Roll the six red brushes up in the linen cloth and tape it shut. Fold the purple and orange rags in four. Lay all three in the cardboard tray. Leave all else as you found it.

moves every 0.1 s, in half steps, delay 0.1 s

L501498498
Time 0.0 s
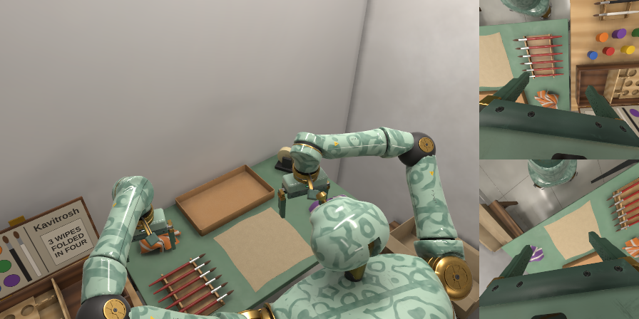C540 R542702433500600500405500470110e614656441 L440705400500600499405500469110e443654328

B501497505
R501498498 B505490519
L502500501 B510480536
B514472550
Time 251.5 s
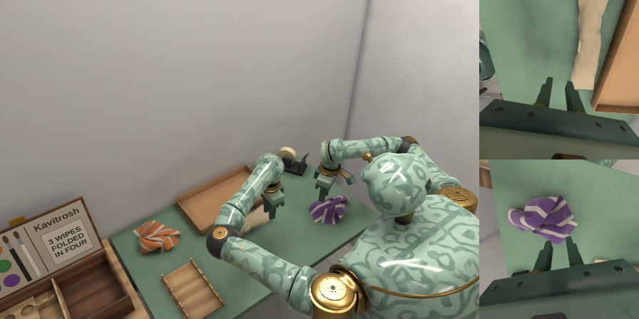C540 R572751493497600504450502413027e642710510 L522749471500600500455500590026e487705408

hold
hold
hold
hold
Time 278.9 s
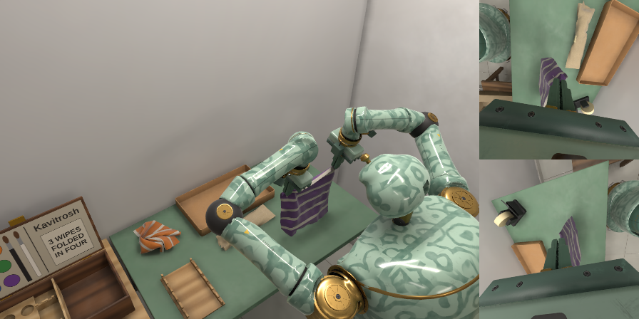C540 R579714495486597520556524421002e650684508 L536715464486597520444476579002e490677405

hold
hold
hold
hold
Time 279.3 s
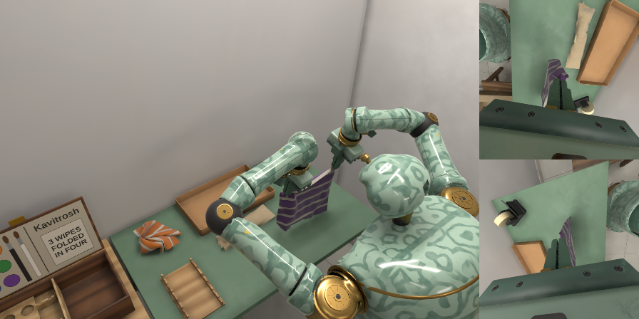C540 R579714495486597520556524421002e650684508 L536715464486597520444476579002e490677405

hold
hold
hold
hold
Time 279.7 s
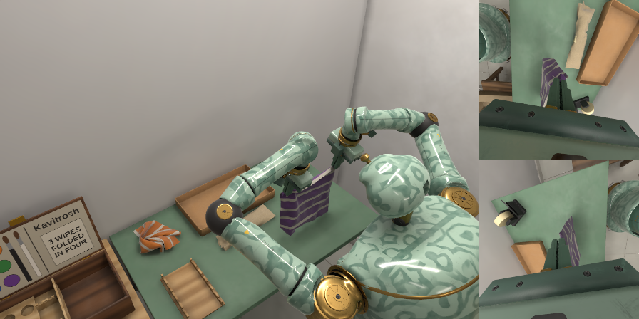C540 R579714495486597520556524421002e650684508 L536715464486597520444476579002e490677405

hold
hold
hold
hold
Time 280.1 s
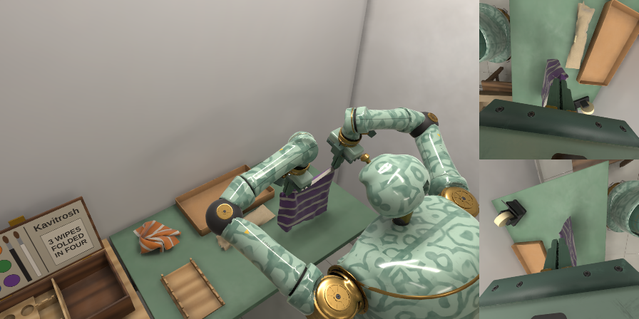C540 R579714495486597520556524421002e650684508 L536715464486597520444476579002e490677405

hold
hold
hold
hold
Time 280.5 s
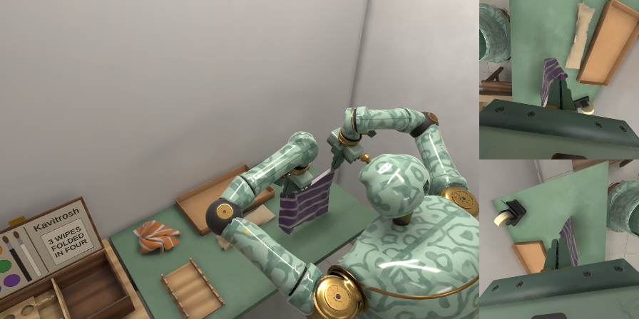C540 R579714495486597520556524421002e650684508 L536715464486597520444476579002e490677405

hold
hold
hold
hold
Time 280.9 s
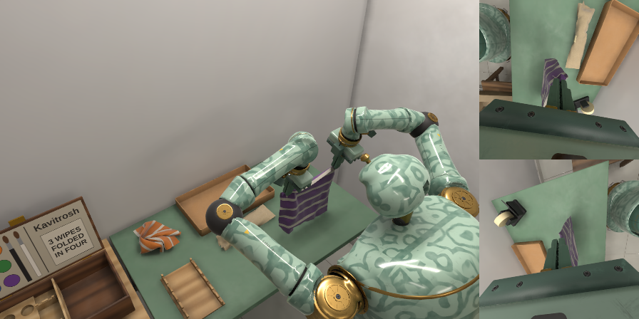C540 R579714495486597520556524421002e650684508 L536715464486597520444476579002e490677405

hold
hold
hold
hold
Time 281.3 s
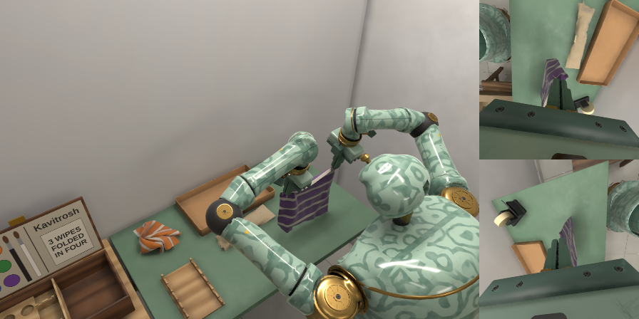C540 R579714495486597520556524421002e650684508 L536715464486597520444476579002e490677405

hold
hold
hold
hold
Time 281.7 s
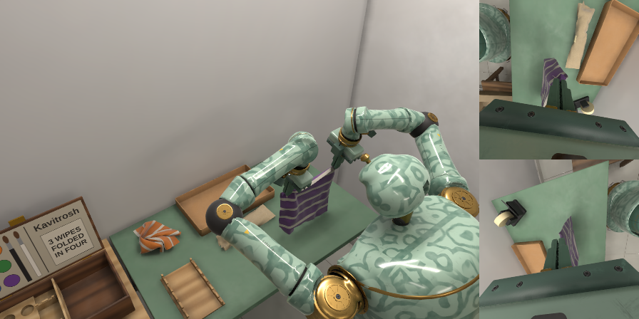C540 R579714495486597520556524421002e650684508 L536715464486597520444476579002e490677405

hold
hold
hold
hold
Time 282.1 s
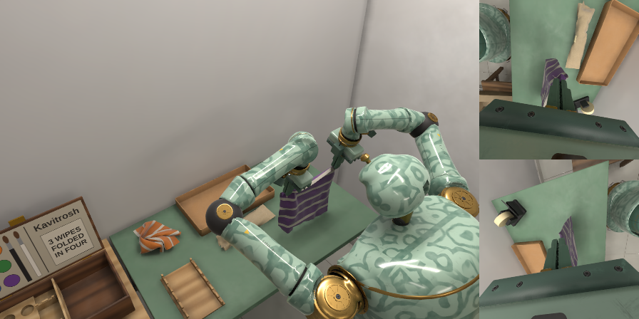C540 R579714495486597520556524421002e650684508 L536715464486597520444476579002e490677405

hold
hold
hold
hold
hold
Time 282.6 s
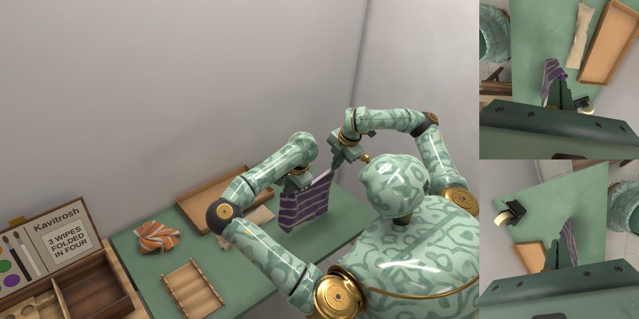C540 R579714495486597520556524421002e650684508 L536715464486597520444476579002e490677405

hold
hold
hold
hold
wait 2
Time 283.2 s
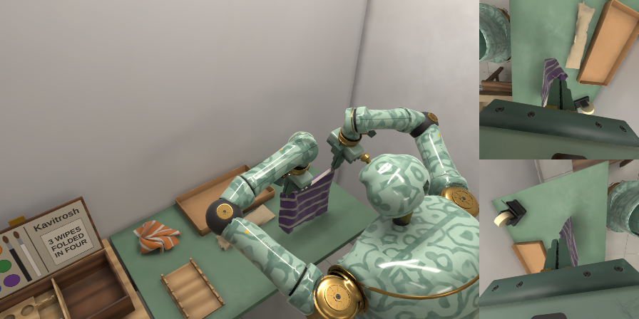C540 R579714495486597520556524421002e650684508 L536715464486597520444476579002e490677405

hold
hold
hold
hold
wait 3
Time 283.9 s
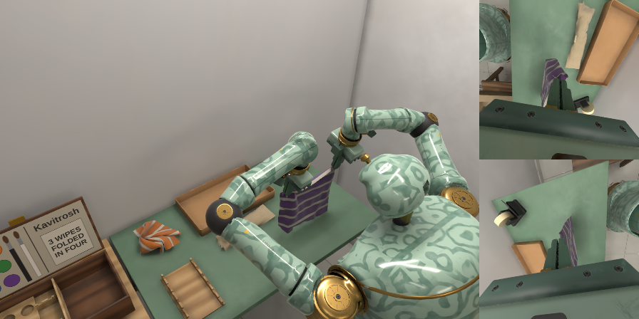C540 R579714495486597520556524421002e650684508 L536715464486597520444476579002e490677405

hold
hold
hold
hold
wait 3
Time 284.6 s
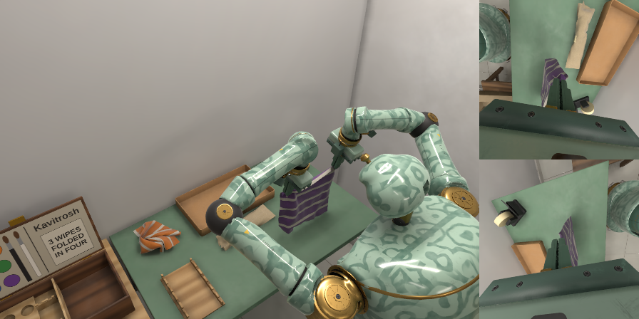C540 R579714495486597520556524421002e650684508 L536715464486597520444476579002e490677405

hold
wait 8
R504510505 L503510504498500499500
R508522511499500497500 L506522510
R510526519496500498500 L510526516498500499500
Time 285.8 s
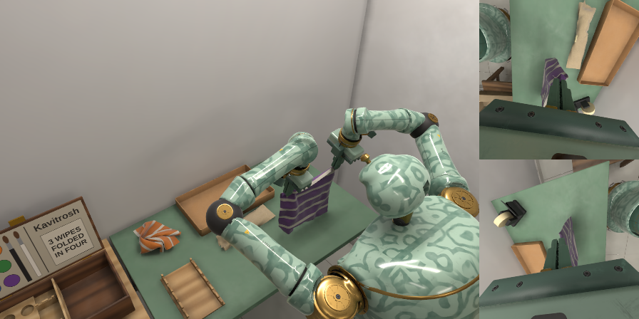C540 R580717496487597519556524421002e651686509 L536717465487597519444477579002e491678407

R511524522496500498500e515534506 L509524521498500499500
R515524524 L512524524496498498500
R516524526499500497500 L514524525
R515524528497500496500 L513524527498500499500
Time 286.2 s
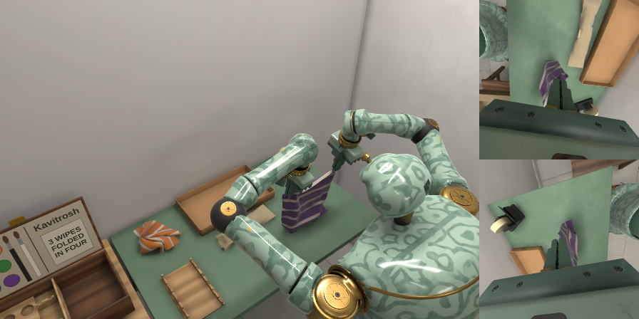C540 R582722501488598517557521420002e655693510 L539723470488598517443479580002e493682412

R512524529 L510522528498500499500
R508524531499500497500 L507524531497500496500
R507524533497500496500 L506526532
R503526533496500498500 L503526533498500499500
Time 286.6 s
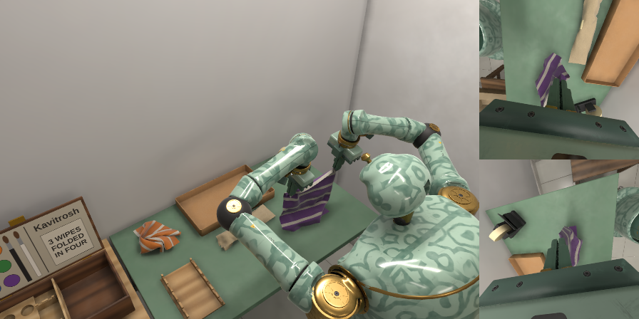C540 R584728508490598514557518420002e657698510 L541728477490598515443482580002e497687417

R500526534498500499500 L500526534496500498500
R498524535497500496500 L496526534496500498500
R496524534 L494526533496500498500e517534520
R494524533498500499500 L491526534
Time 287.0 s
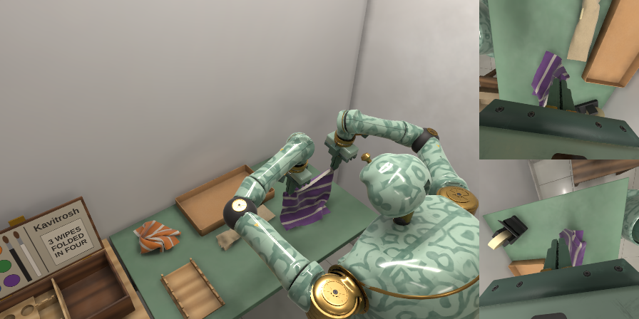C540 R584734515492599512557514419002e656703510 L540734484492599511443486581002e500693422

R491522534498500499500 L490524533498500499500
R487522534499500497500 L485522533499500497500
R482522534499500497500 L481522533499500497500
R481522533498500499500 L479524532498500499500
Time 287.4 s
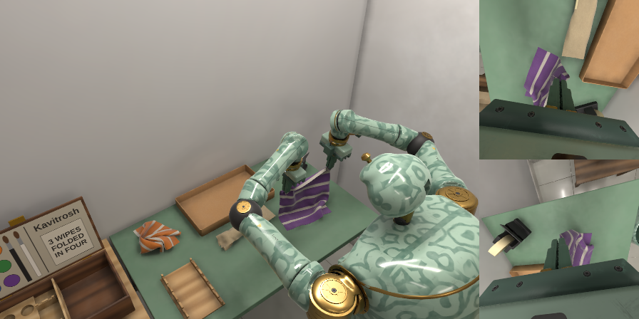C540 R581739523493599510558512419002e653707510 L537739492494599510443488581002e504698425

R481520533496500498500e469524499 L479522532496498498500
R481520533497500496500 L479522532496498498500
R477522531497500496500 L477522531496500498500
R477520531497500496500 L477522531496500498500
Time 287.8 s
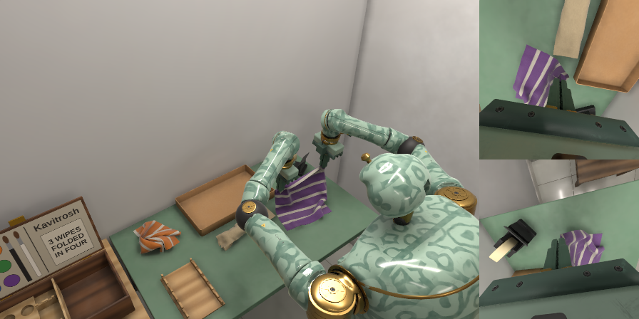C540 R576744530496600506558508419002e646711510 L533744499496600506442492581002e509702428

R481518528497500496500 L481520528496500498500
R488512519 L487512516498500499500
hold
L498498499
